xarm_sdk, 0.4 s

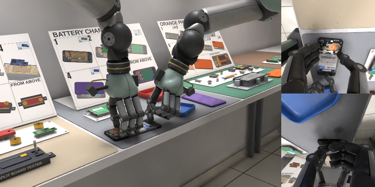R 389 199 24, 12 53 -84, -99 1 -14, 0, tips 0 1 144, 23 11 108, 0 11 108, -23 11 108. L 380 296 24, 0 1 -100, 100 6 0, 47, tips 0 33 145, 23 -31 147, 0 -31 147, -23 -32 147. Camera -276 615 318, 83 -48 -27, -51 -86 -6
right.set_servo_cartesian([389.1, 198.7, 23.8, -170.7, 31.4, -85.7])
right.set_gripper_position(0)
right.move_thumb(0.0, 1.4, 143.8)
right.move_index(23.0, 11.1, 108.0)
right.move_middle(0.0, 11.2, 108.3)
right.move_ring(-23.0, 11.1, 108.0)
left.set_servo_cartesian([379.7, 296.0, 24.2, 179.8, -0.3, 93.2])
left.set_gripper_position(314)
left.move_thumb(0.0, 33.3, 144.8)
left.move_index(23.0, -31.0, 146.6)
left.move_middle(0.0, -30.9, 146.5)
left.move_ring(-23.0, -31.5, 146.7)

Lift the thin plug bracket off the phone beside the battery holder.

right.set_servo_cartesian([387.4, 198.2, 17.0, -171.0, 30.9, -85.8])
right.move_thumb(0.0, -1.5, 146.8)
right.move_index(23.0, 10.6, 107.9)
right.move_middle(0.0, 12.0, 108.3)
right.move_ring(-23.0, 10.6, 107.9)
left.set_servo_cartesian([380.3, 295.9, 22.2, 179.5, -0.2, 93.3])
left.set_gripper_position(195)
left.move_thumb(0.0, 26.7, 143.9)
left.move_index(23.0, -27.3, 146.6)
left.move_middle(0.0, -27.3, 146.5)
left.move_ring(-23.0, -27.8, 146.7)
